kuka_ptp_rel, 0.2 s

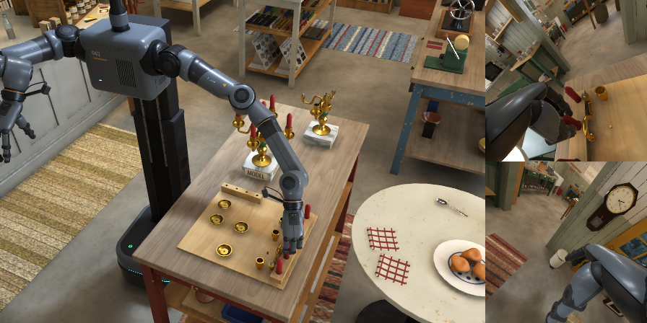R joints 79 44 -46 90 -123 92 -128, 607 -26 424, 0 0 -100, 100 0 0, 96, tips 17 -13 122, 29 106 123, 6 107 125, -18 107 121. L joints 6 77 -45 36 -25 30 120, 411 769 80, 0 -1 -100, -92 -40 0, 14, tips 17 -27 124, 25 -59 125, 6 -56 125, -13 -40 67. Torso joints 794. Base. Camera 1337 959 1205, -73 -27 -63, -35 94 0

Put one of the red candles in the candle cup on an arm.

L: PTP_REL {A1 0.04, A2 -0.03, A3 -0.02, A4 -0.06, A5 0.00, A6 0.03, A7 -0.02}
L: GRIP(0.0)
L: SET_thumb({thumb_x -0.1, thumb_y -8.6, thumb_z -1.7})
L: SET_index({index_x -0.2, index_y -1.2, index_z -0.6})
L: SET_middle({middle_x 0.0, middle_y -1.2, middle_z -1.3})
